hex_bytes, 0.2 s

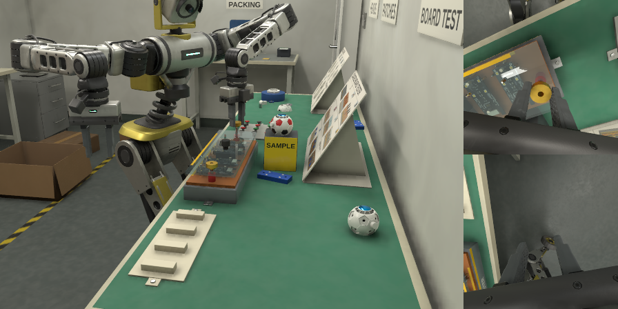R -319 344 992, 0 100 0, -100 0 -8, 40. L 17 377 1389, 0 100 0, 73 0 69, 29. Base. Camera 1291, 0 33 94, 100 0 0

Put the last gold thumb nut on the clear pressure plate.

800800800800800800A2F80680582E800800800CF3800800800
